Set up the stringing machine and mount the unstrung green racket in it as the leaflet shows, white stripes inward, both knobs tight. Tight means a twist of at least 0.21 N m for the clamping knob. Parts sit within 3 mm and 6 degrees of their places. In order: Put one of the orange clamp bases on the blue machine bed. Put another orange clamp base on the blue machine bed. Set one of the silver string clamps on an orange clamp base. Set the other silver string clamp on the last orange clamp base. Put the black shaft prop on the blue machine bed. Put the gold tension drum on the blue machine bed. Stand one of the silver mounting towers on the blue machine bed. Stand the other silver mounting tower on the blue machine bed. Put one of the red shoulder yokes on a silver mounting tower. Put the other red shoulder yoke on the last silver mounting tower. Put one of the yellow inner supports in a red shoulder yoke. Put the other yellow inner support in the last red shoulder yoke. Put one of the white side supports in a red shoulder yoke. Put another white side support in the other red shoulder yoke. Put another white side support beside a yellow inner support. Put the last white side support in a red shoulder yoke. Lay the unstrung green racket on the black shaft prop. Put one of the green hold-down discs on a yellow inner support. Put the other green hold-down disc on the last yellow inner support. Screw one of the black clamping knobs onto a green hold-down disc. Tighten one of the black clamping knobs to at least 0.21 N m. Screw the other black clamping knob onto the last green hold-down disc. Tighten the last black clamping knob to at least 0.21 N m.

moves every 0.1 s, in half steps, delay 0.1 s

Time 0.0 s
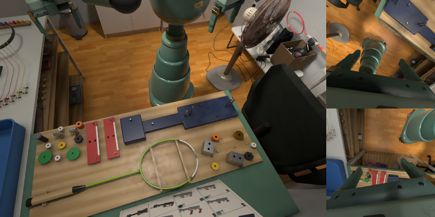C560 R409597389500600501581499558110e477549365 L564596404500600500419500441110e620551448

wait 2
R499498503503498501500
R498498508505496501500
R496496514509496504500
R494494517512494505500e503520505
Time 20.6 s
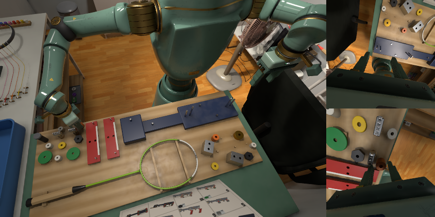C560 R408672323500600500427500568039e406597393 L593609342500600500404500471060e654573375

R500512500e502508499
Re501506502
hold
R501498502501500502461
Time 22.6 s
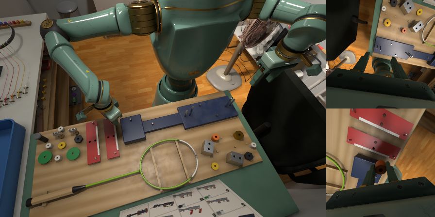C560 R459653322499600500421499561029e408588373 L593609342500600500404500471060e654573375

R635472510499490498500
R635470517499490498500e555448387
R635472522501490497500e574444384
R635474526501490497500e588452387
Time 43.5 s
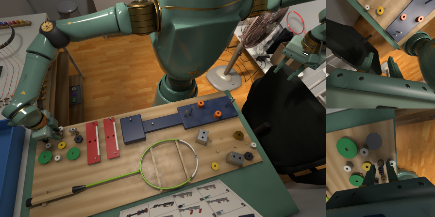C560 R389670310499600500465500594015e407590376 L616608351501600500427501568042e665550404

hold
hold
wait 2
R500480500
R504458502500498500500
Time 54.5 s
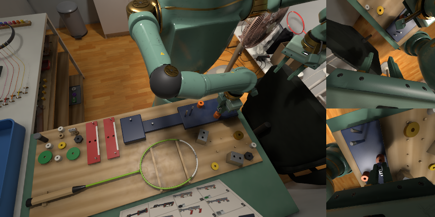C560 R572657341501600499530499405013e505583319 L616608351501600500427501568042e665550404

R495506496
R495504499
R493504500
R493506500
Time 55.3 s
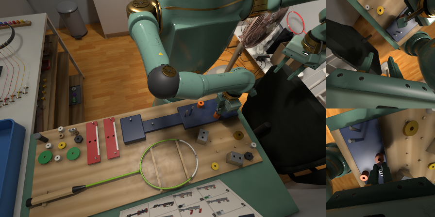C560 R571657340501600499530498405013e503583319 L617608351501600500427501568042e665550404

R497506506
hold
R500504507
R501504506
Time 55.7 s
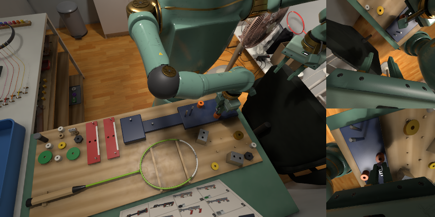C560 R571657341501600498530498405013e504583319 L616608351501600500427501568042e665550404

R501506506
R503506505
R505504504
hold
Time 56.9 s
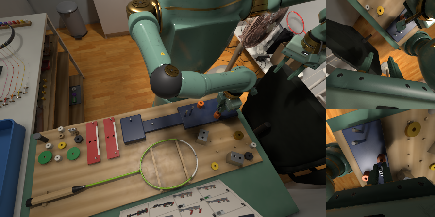C560 R572657342500600499530499405013e505583319 L616608351501600500427501568042e665550404

hold
hold
R501506495
R499504494
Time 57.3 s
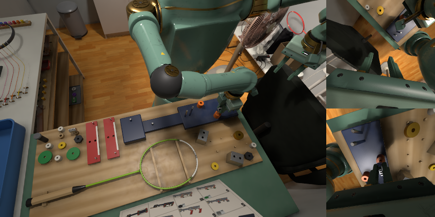C560 R573657341500600499530499405013e505583319 L616608351501600500427501568042e665550404

R499504494
hold
R497506495
hold
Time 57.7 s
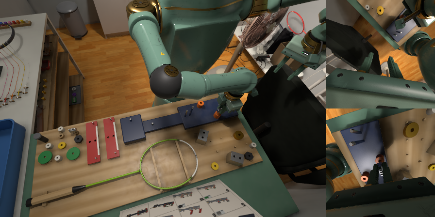C560 R572657341501600499530499405013e505583319 L616608351501600500427501568042e665550404

hold
R495504496
hold
R494506497
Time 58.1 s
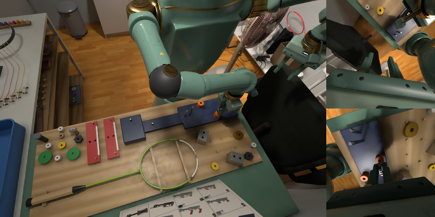C560 R572657340501600499530499405013e504583319 L617608351501600500427501568042e665550404

hold
R496504500
R494504501
R494506501
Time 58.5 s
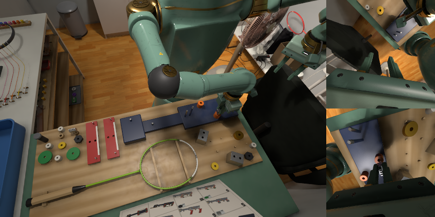C560 R572657340501600499530499405013e504583319 L617608351501600500427501568042e665550404

R494506501
R493506504
hold
R496504505
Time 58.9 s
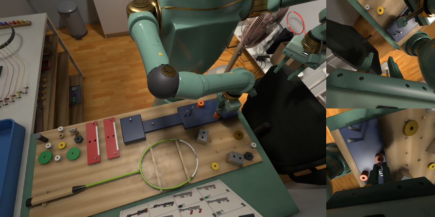C560 R571657340501600499530498405013e503583319 L617608351501600500427501568042e665550404

R496506505
hold
R497504506
hold
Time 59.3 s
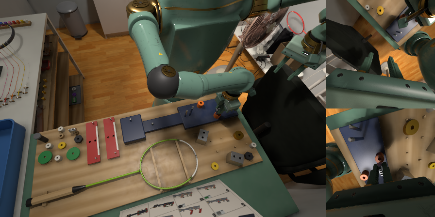C560 R571657341501600498530498405013e503582319 L616608351501600500427501568042e665550404

R499506505
R501506506
hold
R501504506
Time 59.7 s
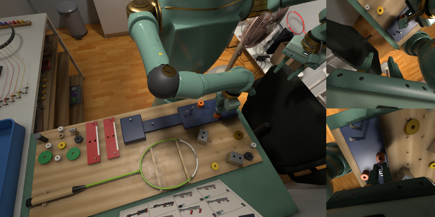C560 R571657341501600498530498405013e504582319 L616608351501600500427501568042e665550404

R502504503
R503504505
hold
R505506504
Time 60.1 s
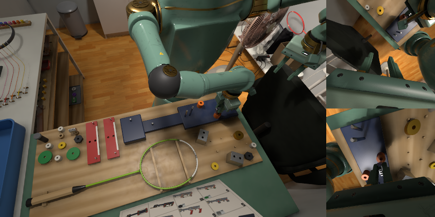C560 R571657342500600499530498405013e504582319 L616608351501600500427501568042e665550404

hold
R504504502
R504504500
hold
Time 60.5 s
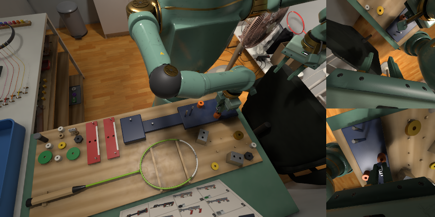C560 R571657342500600499530499405013e505583319 L616608351501600500427501568042e665550404

R504504500
hold
R504506500
R504504500
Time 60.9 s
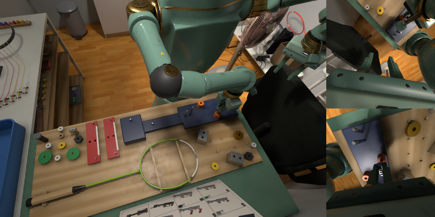C560 R572657342500600499530499405013e505583319 L616608351501600500427501568042e665550404

R503504498
R505504497
R504504495
R502504496
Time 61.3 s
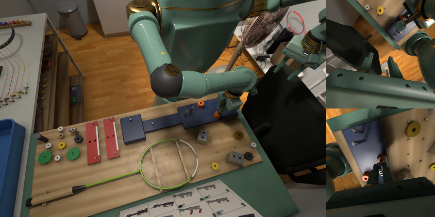C560 R573657342500600499530499405013e506583320 L616608351501600500427501568042e665550404

R502506496
R501504495
hold
R499504494
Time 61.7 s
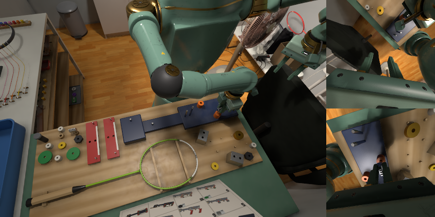C560 R573657341500600499530499405013e506583319 L616608351501600500427501568042e665550404

R499506494
R499504494
R498504497
R497506495
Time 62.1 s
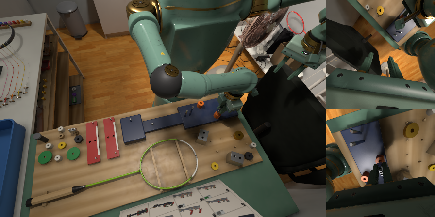C560 R573657341501600499530499405013e505583319 L616608351501600500427501568042e665550404

hold
R496504498
R495504499
R494506497
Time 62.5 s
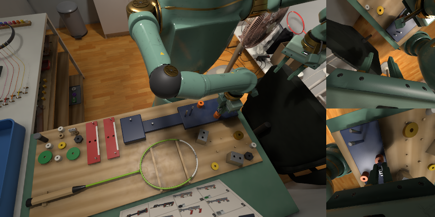C560 R572657340501600499530499405013e504583319 L617608351501600500427501568042e665550404

hold
R495504499
R495504499
R495506499
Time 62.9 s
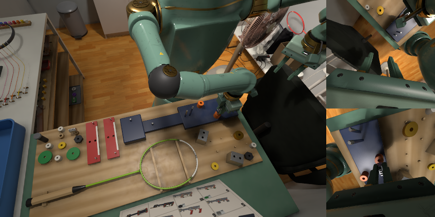C560 R572657340501600499530499405013e504583319 L617608351501600500427501568042e665550404

R494506501
hold
R494504501
R494506501
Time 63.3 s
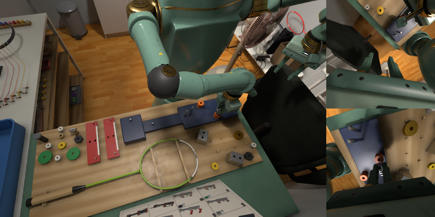C560 R571657340501600499530498405013e503583319 L617608351501600500427501568042e665550404

R495506503
R496506505
R494504506
R497506506
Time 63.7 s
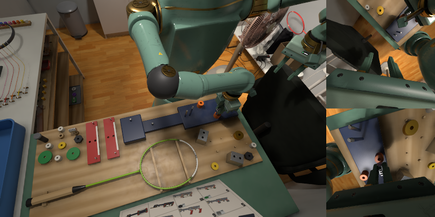C560 R571657340501600498530498405013e503582319 L616608351501600500427501568042e665550404

R499506505
hold
R499504505
R500504507
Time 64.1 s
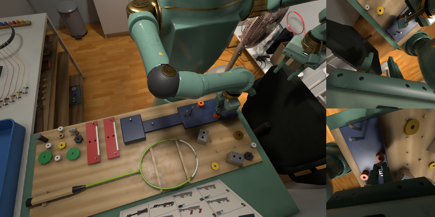C560 R570657341501600498530498405013e503582319 L616608351501600500427501568042e665550404

R501504506
R503506505
R503506505
R502504503
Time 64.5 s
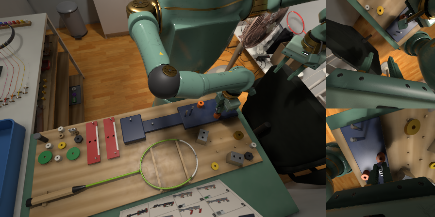C560 R571657342500600498530498405013e504582319 L616608351501600500427501568042e665550404

R504504502
R506504503
R507504505
R505504501
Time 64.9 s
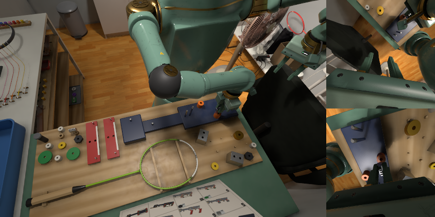C560 R571657342500600499530499405013e505582319 L616608351501600500427501568042e665550404

R503504498
R502506496
R501504495
R500504493
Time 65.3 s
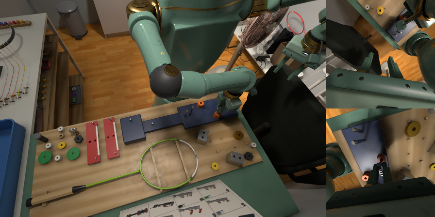C560 R572657342500600499530499405013e505583319 L616608351501600500427501568042e665550404

R498504492
R497506495499502498500
R499506498500504500500
R498504501498502501500
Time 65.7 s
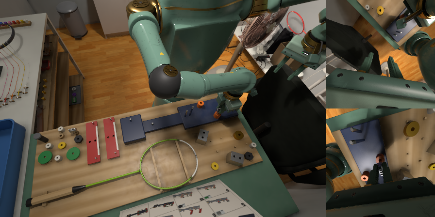C560 R572657341501600499529499404013e504583319 L616608351501600500427501568042e665550404

R497504499498496501500
R497506499500492500500
R497506502
R497504502500504500500
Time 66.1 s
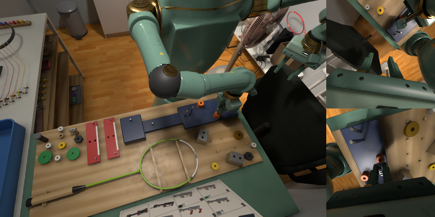C560 R572657341501600499532499405013e504582319 L616608351501600500427501568042e665550404

R496504500500508500500
R498506501
R499506503499498503500
R498504504499492503500
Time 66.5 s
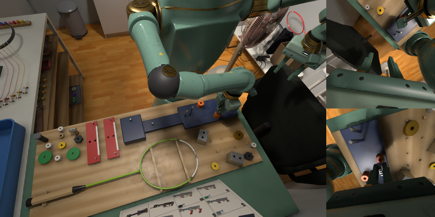C560 R572657341502600499529498404013e504582319 L616608351501600500427501568042e665550404

hold
R499506503502500499500
R501506502502506499500
R501504502501506502500
